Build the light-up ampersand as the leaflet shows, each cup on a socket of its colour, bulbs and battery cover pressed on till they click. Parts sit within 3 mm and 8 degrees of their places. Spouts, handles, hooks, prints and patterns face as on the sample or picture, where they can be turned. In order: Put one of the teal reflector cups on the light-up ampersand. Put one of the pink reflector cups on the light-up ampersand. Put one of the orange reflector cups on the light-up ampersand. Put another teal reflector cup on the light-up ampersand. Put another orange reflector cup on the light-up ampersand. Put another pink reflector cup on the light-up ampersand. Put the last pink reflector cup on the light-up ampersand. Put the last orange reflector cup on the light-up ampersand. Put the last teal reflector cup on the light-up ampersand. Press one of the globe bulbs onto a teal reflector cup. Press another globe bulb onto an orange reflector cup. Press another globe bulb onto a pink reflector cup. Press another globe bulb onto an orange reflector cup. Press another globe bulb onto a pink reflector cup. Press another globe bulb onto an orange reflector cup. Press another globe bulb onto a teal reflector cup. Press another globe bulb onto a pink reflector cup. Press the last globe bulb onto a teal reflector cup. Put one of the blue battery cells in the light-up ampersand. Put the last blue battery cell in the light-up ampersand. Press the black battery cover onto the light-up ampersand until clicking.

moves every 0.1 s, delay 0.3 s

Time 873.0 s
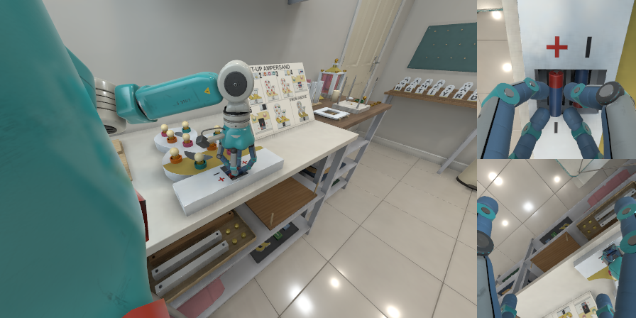C534 R544484279499600500437500577126t500427623i572500623m500572623r428500623e587454225 L496567334499600500401499515024t500519622i519500623m500481623r481500623e425524330 E552534

Lt500495500i495500500m500505500r505500500
Lt500497500i495500500m500504500r505500500
Lt500501500i499500500m500501500r502500500
Lt500492496i489500494m500512494r512500494
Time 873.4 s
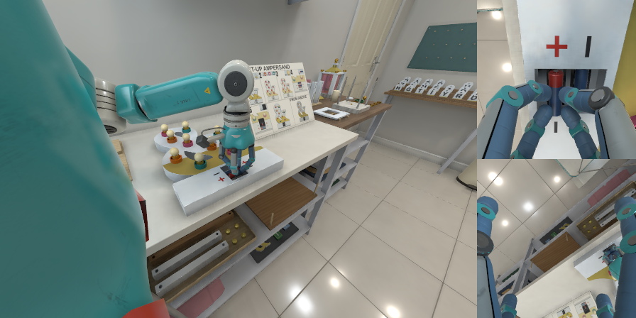C534 R544484279499600500437500577126t500427623i572500623m500572623r428500623e587454225 L496567334499600500401499515012t500511623i515500623m500486623r485500623e425524330 E552534

Lt500499500i498500500m500502500r502500500
L499500499t500493496i489500494m500512494r511500494
L499504499t500493496i488500494m500512493r512500493
L499508499t500502501i501500501m500498501r499500501
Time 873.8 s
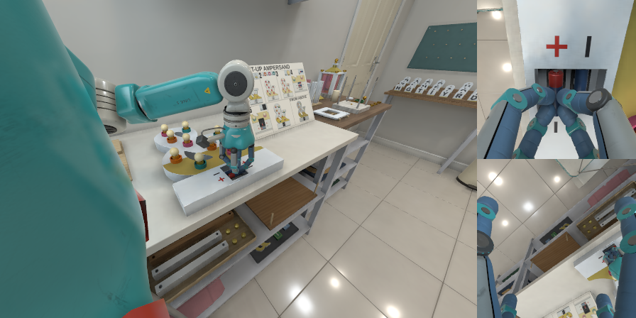C534 R544484279499600500437500577126t500427623i572500623m500572623r428500623e587454225 L496567334499600500401499515003t500508622i509500621m500492621r492500621e425524330 E552534

L499511500t500500501i499500500m500501500r501500500
L499515500t500495498i492500496m500509496r509500496
L499515500t500488493i484500490m500517489r518500489
L499512499m500516490r517500489
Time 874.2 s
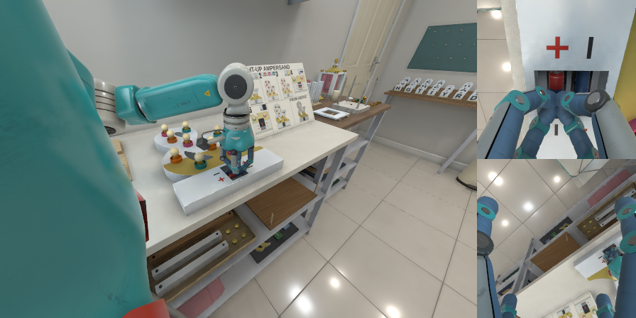C534 R544484279500600500437500577126t500427623i572500623m500572623r428500623e587454225 L497569334500600500401500516001t500508622i507500621m500493621r492500622e425524330 E552534

L499509498499500500500t500493496i491500495m500510495r510500494
Lt500497499i496500499m500504499r505500498
hold
hold
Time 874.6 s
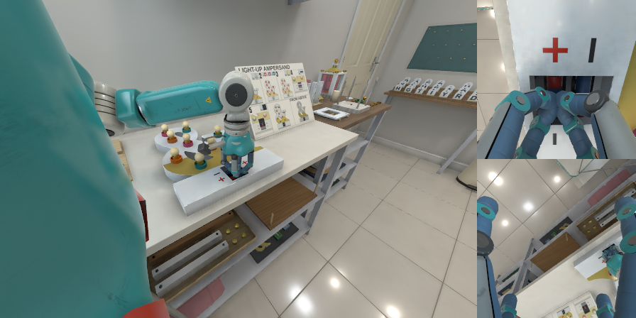C534 R544484279500600500437500577126t500427623i572500623m500572623r428500623e587454226 L497572335500600501401500516000t500507622i506500620m500494620r494500621e425525329 E552534

L499500498t500499498i498500499m500502499r503500498
L499493498t500506500i507500501m500493501r494500500
L499488499t500515501i515500502m500484502r485500501
L498483499500501500500t500517502i518500502m500482502r482500502
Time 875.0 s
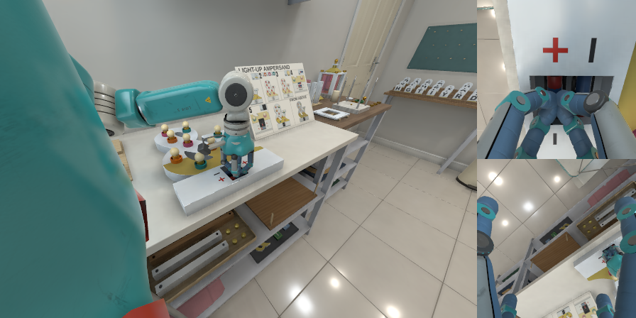C534 R544484279500600500437500577126t500427623i572500623m500572623r428500623e587454226 L497572335500600500401500516000t500508622i506500621m500494621r493500622e425525329 E552534

L495477501500505500500t500513501
L491473506500509500500r492500501
L481475513500512500500
L471479517500515501500i501500500
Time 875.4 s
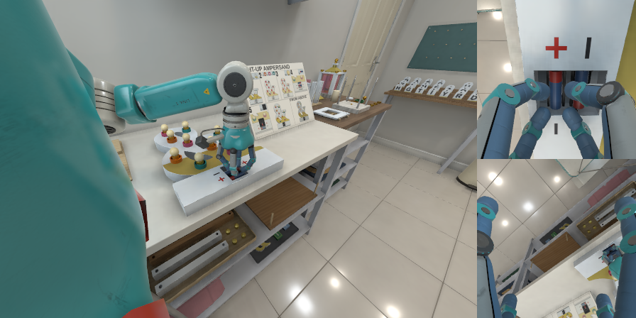C534 R544484279499600500437500577126t500427623i572500623m500572623r428500623e587454225 L496566334500600499401500517029t500522623i520500623m500480623r480500623e425524330 E552534

L463485520500517501500
L460491520500518500500
L458495519500518500500
L457498517500518500500
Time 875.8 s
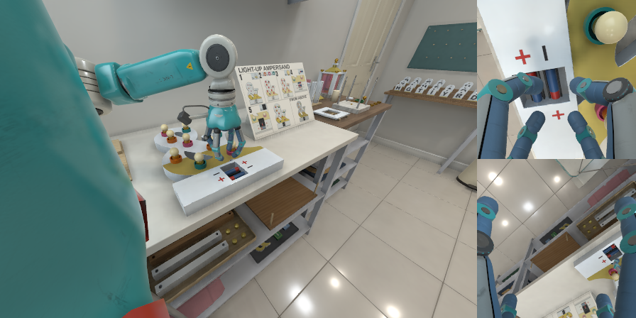C534 R544484279499600500437500577126t500427623i572500623m500572623r428500623e587454225 L487557340499600499407500536038t500526623i526500623m500474624r475500623e418516333 E552534

L456499514500518501500
L455499511500518501500
L455499508500519500500
L455499506500519500500
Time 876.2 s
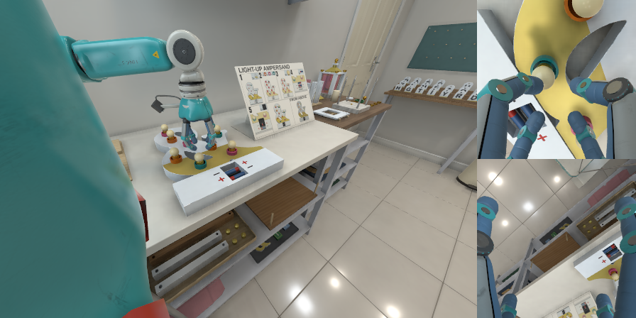C534 R544484279499600500437500577126t500427623i572500623m500572623r428500623e587454225 L468555349500600499419500559038t500526623i526500623m500474624r475500623e400503331 E552534

L454499503500519500500
L454499500500519501500
L454500496500519501500
L454500493500518500500
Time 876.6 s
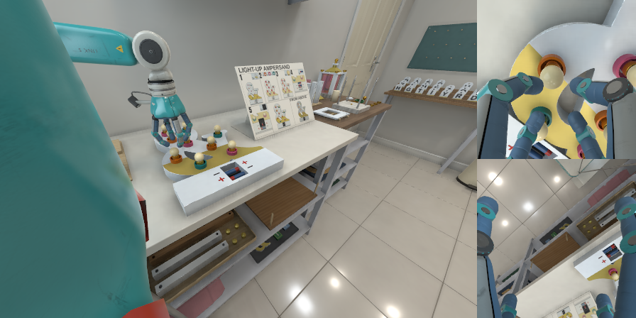C534 R544484279499600500437500577126t500427623i572500623m500572623r428500623e587454225 L449555352500600500438500579038t500526623i526500623m500474624r475500623e386491323 E552534

L454500490500518500500
L455500489500518501500e481508458
L456501487500518501500e485522452
L457503485500518500500e489525450
